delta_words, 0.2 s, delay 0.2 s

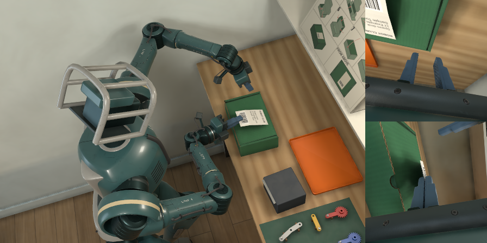R -15 1483 1062, 84 16 51, 16 -99 4, 0. L 35 1437 1192, 33 94 8, -20 -1 98, 30. Base. Camera 1591, -13 80 58, 99 16 0

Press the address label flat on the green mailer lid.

R left 4 down 20 near 1 tipaway 0 L right 0 B500500500
